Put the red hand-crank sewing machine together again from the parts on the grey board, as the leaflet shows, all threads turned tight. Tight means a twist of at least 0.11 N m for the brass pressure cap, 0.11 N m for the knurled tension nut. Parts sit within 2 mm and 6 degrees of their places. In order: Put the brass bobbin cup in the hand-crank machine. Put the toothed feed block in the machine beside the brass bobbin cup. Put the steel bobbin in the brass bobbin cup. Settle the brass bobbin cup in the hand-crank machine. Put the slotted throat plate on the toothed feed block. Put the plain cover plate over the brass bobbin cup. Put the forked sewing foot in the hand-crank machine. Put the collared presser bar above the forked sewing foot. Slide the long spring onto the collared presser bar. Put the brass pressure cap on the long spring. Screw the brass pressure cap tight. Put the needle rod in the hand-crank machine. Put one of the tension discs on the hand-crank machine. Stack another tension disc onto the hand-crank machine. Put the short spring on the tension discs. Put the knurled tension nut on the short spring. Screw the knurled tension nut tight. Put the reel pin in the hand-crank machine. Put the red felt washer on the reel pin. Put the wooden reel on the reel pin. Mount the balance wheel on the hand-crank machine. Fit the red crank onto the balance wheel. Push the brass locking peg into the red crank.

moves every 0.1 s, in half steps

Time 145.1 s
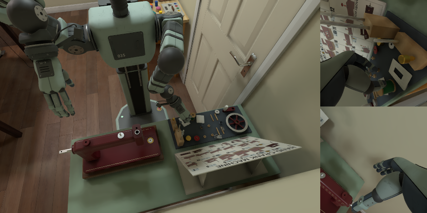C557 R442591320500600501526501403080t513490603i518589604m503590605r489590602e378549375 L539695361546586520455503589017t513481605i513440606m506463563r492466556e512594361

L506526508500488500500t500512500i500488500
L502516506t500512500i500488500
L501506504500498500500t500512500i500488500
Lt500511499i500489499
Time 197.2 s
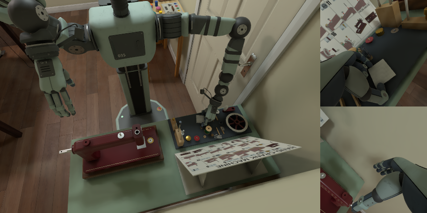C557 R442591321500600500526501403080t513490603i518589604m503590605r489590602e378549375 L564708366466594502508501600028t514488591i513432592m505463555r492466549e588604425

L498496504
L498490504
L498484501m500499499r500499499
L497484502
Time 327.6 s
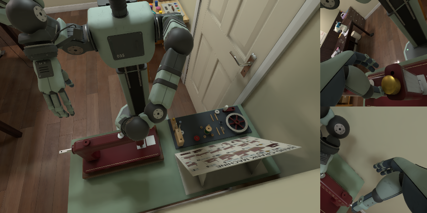C557 R442591320500600501526501403080t513490603i518589604m503590605r489590602e379549375 L471651324499600499571500430042t505490603i520435606m505435606r492466555e518579366

L532508534
L547508527t529503500
L551506512t532500501
L550506496t535500502
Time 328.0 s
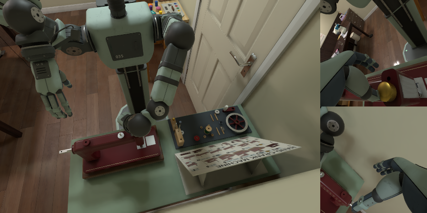C557 R440591320500600501526501403080t513490603i518589604m503590605r489590602e379549376 L474651326499600499569500428042t496490602i520435606m505435606r492466555e520575367

L540506488t535501502
L527508487t535505501
L515508490t533509501
L497510499t530504500
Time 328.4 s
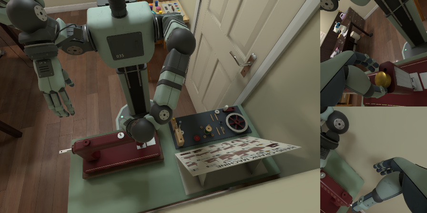C557 R442591321500600500526501403080t513490603i518589604m503590605r489590602e379548375 L477650322500600500571500430044t514492604i520435606m505435606r492466555e520580366

L481512511t521497498
L472510519t511495499
L483510528t505491499
L499508534t500486500
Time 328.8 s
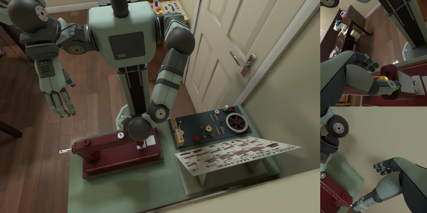C557 R442591320500600501526501403080t513490603i518589604m503590605r489590602e378549375 L474652325501600501572500431051t536499602i520435606m505435606r492466555e518579366

L516502531t493484502
L525500519t492486501
L526500499t490489501
L522500483t492493501
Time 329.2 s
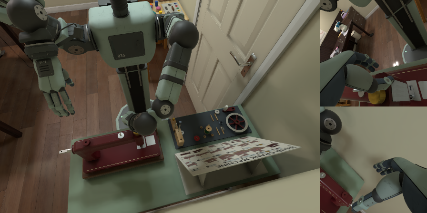C557 R442591321500600500526500403080t513490603i518589604m503590605r489590602e378549376 L478652328500600501572500431035t529483603i520435606m505435606r492466555e521576367

L509500474t492497501
L496498476t491499501
L499498481t491501500
L505498482t488501500m500502499
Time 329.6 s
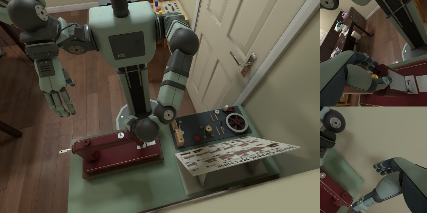C557 R442591321500600500526500403080t513490603i518589604m503590605r489590602e378549375 L479652324500600502572501431038t526482604i521431606m505433606r492466555e521581365

Lt487502500i498506499m500503499
L503500491t486499500i498500499m500503499
L502500492t489494500i498503500m500505499r500500499
Lt491488498i498506500m500508498r500500497
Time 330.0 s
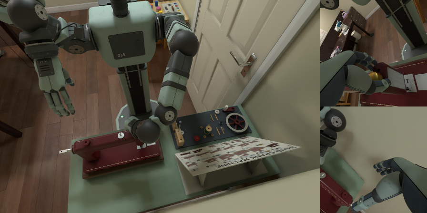C557 R442591321500600500526500403080t513490603i518589604m503590605r489590602e379549375 L480652323501600502573501431043t522483604i521425605m505430606r492466555e521582365

L500500500500500500500t492486497i498510500m500510498
Lt491493499i498507500m501507499
Lt492496499m501506499r500500498
Lt492495499r500500498
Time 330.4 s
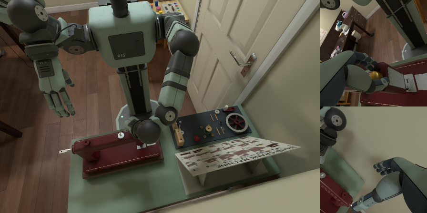C557 R442591321500600500526500403080t513490603i518589604m503590605r489590602e378549375 L480651323501600502573501432038t522480604i520429605m504432605r492466552e522581365

Lt494495499m501506499r500500498
Lt494497500m501505499r500500499
Lt493503500m501503499r500500502
Lt492508501i500503500m501501500r500500504
Lt492509501i500503500m501500500r500500505
Lt490509501i500503500
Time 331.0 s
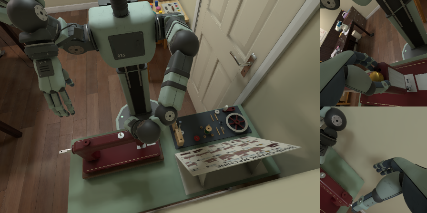C557 R442591321500600500526500403080t513490603i518589604m503590605r489590602e378549375 L480651323500600502573501432043t519486604i520429605m505432605r492466555e522581365

Lt489507500i500504500m501500500
Lt489506499
L501500494496502501500t490504499i499505500m501500500
L500492486494500502500t493502499i499503500
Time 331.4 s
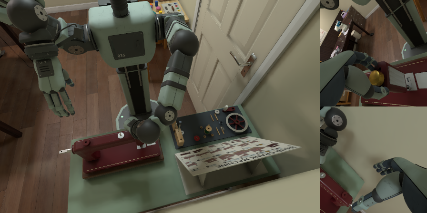C557 R442591321500600500526500403080t513490603i518589604m503590605r489590602e378549375 L480651322500600500572500431051t509493604i521427605m506432605r492466556e521581365

L501492487494482502500t501493500i499505500m500503499r500500499
L504496495496460501500t504489500i499506500m500505499r500500497
L502496503498438501500t505488500i500504500
L502496506501422502500t503501500i500499500m500498500r500500501
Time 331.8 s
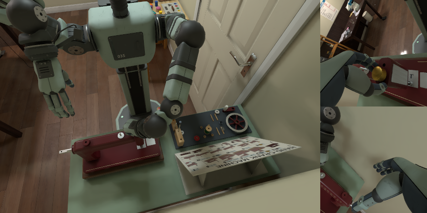C557 R442591320500600501526501403080t513490603i518589604m503590605r489590602e378549376 L480650320500600498592500462035t512483604i520434605m506436604r492466553e525575368

L502496506501414502500m500496501
L502498503500412500500
L501498502500414500500
L498498501498414501500
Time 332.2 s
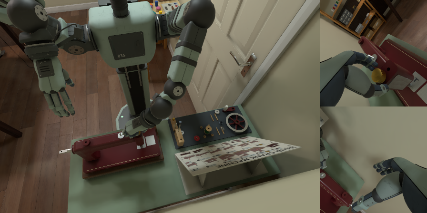C557 R442591321500600501526501403080t513490603i518589604m503590605r489590602e378549376 L480650320500600499596500528044t513489604i520432605m506432605r492466556e531563376

L501500502498414501500e504466528
L501500502500414500500
L501498502500412500500
L499498503498412501500
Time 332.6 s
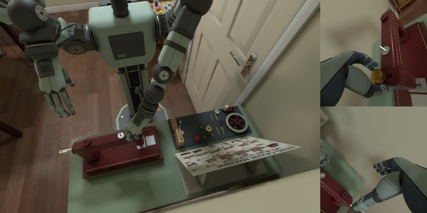C557 R442591321500600501526501403080t513490603i518589604m503590605r489590602e378549375 L480650320500600499558501581045t513489604i520432605m506432605r492466556e528555382

L499498503498414501500
L499498503500416500500
L500500500500424500500
L500500500498440501500
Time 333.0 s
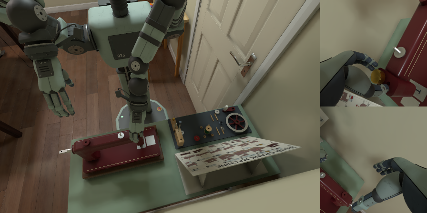C557 R442591321500600500526501403080t513490603i518589604m503590605r489590602e378549375 L480650320500600498502502600045t513489604i520432605m506432605r492466556e512552385

L501498502498464501500
hold
hold
hold
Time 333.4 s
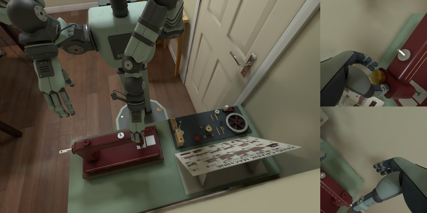C557 R442591320500600501526501403080t513490603i518589604m503590605r489590602e379549375 L480650320500600498492502600045t513489604i520432605m506432605r492466556e507552385

Lt500499500i500501500m500501500
Lt500495500i500505500m500505500
hold
Lt500495500i500505500m500505500
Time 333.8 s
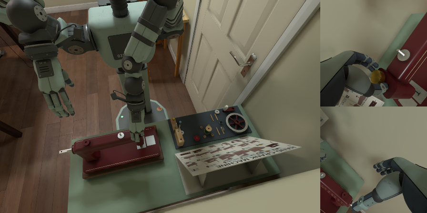C557 R442591320500600501526501403080t513490603i518589604m503590605r489590602e378549375 L480650320500600498492502600037t513485604i520436605m506436605r492466556e507552385

Lt500496500i500505500m500505500
Li500505500m500505500
Lt499497500i500505500m500505500
Lt499502500i500505500m500506500
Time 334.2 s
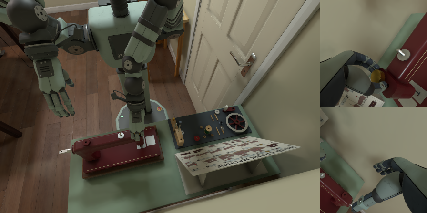C557 R442591321500600500526501403080t513490603i518589604m503590605r489590602e378549375 L480650320500600498492502600028t513483604i520442605m506442605r492466556e507552385

Li500505500m500506500
Lt500502500i500505500m500506500
Li500505500m500506500
Li500505500m500501499
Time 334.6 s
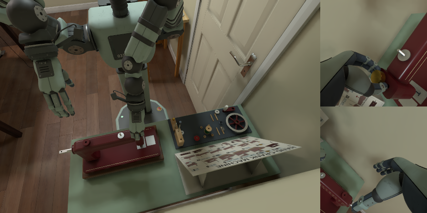C557 R442591320500600501526501403080t513490603i518589604m503590605r489590602e378549375 L480650320500600498492502600025t513485604i520447605m506447606r492466556e507552385

Li500505500m500500499
Lt500494499i499502499m500504498r500500499
Lt501487498i499505498m499508498r500500497
Lt501484497i498506497m499509497
Lt501487498
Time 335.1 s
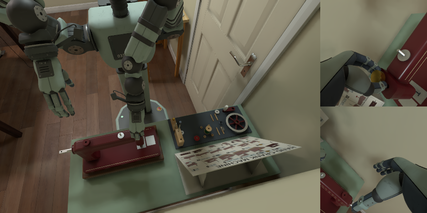C557 R442591320500600501526501403080t513490603i518589604m503590605r489590602e378549375 L480650320500600498492502600021t513482604i520449605m505448606r492466553e507552385

Lt500489498i499506498r500500498
Lt500488498r500500498
Lt500486497i499507498m500509496r500500498
Lt501484496i499508497m500510495r500500498
Lt501483496m500511495r500500498
L501500504501518502500r500500498
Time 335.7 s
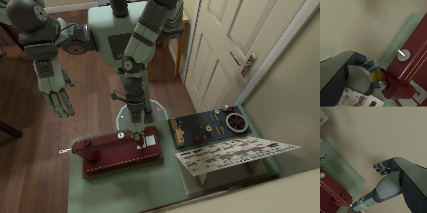C557 R442591320500600501526501403080t513490603i518589604m503590605r489590602e378549375 L480650320500600498494502600020t513481604i520449605m506448605r492466550e507552385

L501498504501544502500r500500498
L500498507500568500500t500485496i498506498m499510496
L498498508500586500500t500484496i498507498r500499498
L498498508501594502500
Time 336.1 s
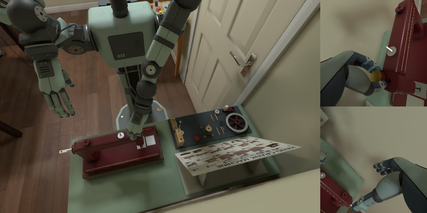C557 R442591320500600501526501403080t513490603i518589604m503590605r489590602e378549375 L479650320500600499547501588020t513481604i520449605m505447606r492465548e521553384

L499498510499594503500m500511495
L499498510498596501500r499499500
L501498509500598500500
L501498509501598502500
